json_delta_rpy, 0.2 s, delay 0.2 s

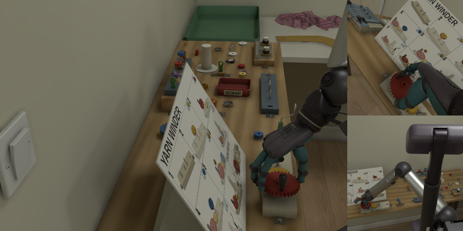R 485 492 64, 0 2 -100, 91 41 1, 78, tips 16 1 124, 24 94 125, 6 94 125, -10 41 59, -21 40 54. Base. Camera 511 1317 673, 22 -85 -48, -97 -23 -3

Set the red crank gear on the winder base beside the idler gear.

{"arm": {"position": {"x": 0.4, "y": 0.5, "z": -4.2}, "grip": 0.67}}
